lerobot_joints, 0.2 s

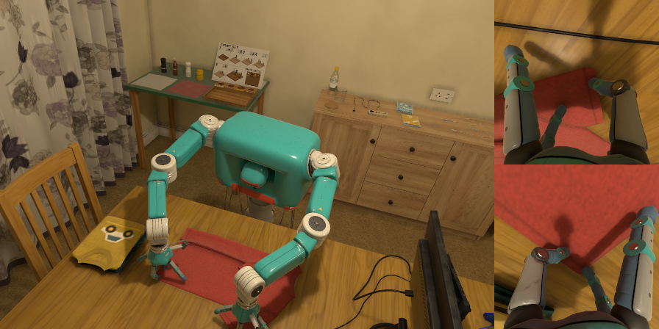R joints 87 21 -76 45 88 -82 34, 608 -109 17, 1 0 -100, 99 11 1, 31, tips 0 -22 123, 95 0 110, 0 22 123, -96 0 108. L joints 80 31 -60 41 -104 87 30, 640 246 22, 1 0 -100, 99 11 1, 51, tips 0 32 123, 90 0 114, 0 -32 123, -96 0 109. Torso joints 323. Base. Camera 1208 476 1056, -75 -35 -56, -47 88 7
{"right_j1.pos": 87.1, "right_j2.pos": 20.8, "right_j3.pos": -76.4, "right_j4.pos": 44.5, "right_j5.pos": 87.9, "right_j6.pos": -82.4, "right_j7.pos": 34.5, "right_grip.pos": 25, "right_thumb_x.pos": 0.0, "right_thumb_y.pos": -22.5, "right_thumb_z.pos": 123.0, "right_index_x.pos": 94.8, "right_index_y.pos": 0.0, "right_index_z.pos": 109.9, "right_middle_x.pos": 0.0, "right_middle_y.pos": 22.4, "right_middle_z.pos": 122.7, "right_ring_x.pos": -96.0, "right_ring_y.pos": 0.0, "right_ring_z.pos": 108.4, "left_j1.pos": 79.5, "left_j2.pos": 30.8, "left_j3.pos": -60.4, "left_j4.pos": 40.9, "left_j5.pos": -103.8, "left_j6.pos": 87.3, "left_j7.pos": 30.2, "left_grip.pos": 41, "left_thumb_x.pos": 0.0, "left_thumb_y.pos": 32.3, "left_thumb_z.pos": 123.1, "left_index_x.pos": 90.2, "left_index_y.pos": 0.0, "left_index_z.pos": 113.7, "left_middle_x.pos": 0.0, "left_middle_y.pos": -32.2, "left_middle_z.pos": 123.2, "left_ring_x.pos": -95.7, "left_ring_y.pos": 0.0, "left_ring_z.pos": 108.7, "t1.pos": 323.4, "forward.pos": 0.0, "left.pos": 0.0, "turn_left.pos": 0.0}

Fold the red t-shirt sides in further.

{"right_j1.pos": 86.8, "right_j2.pos": 20.6, "right_j3.pos": -76.4, "right_j4.pos": 44.3, "right_j5.pos": 87.8, "right_j6.pos": -82.2, "right_j7.pos": 34.4, "right_grip.pos": 25, "right_thumb_x.pos": 0.0, "right_thumb_y.pos": -22.8, "right_thumb_z.pos": 122.7, "right_index_x.pos": 96.4, "right_index_y.pos": 0.0, "right_index_z.pos": 108.2, "right_middle_x.pos": 0.0, "right_middle_y.pos": 22.7, "right_middle_z.pos": 122.9, "right_ring_x.pos": -95.9, "right_ring_y.pos": 0.0, "right_ring_z.pos": 108.5, "left_j1.pos": 79.1, "left_j2.pos": 30.8, "left_j3.pos": -60.5, "left_j4.pos": 41.0, "left_j5.pos": -103.9, "left_j6.pos": 86.9, "left_j7.pos": 30.3, "left_grip.pos": 41, "left_thumb_x.pos": 0.0, "left_thumb_y.pos": 32.6, "left_thumb_z.pos": 123.7, "left_index_x.pos": 94.6, "left_index_y.pos": 0.0, "left_index_z.pos": 109.8, "left_middle_x.pos": 0.0, "left_middle_y.pos": -32.5, "left_middle_z.pos": 123.3, "left_ring_x.pos": -95.6, "left_ring_y.pos": 0.0, "left_ring_z.pos": 108.6, "t1.pos": 323.4, "forward.pos": -0.1, "left.pos": 0.0, "turn_left.pos": 0.0}
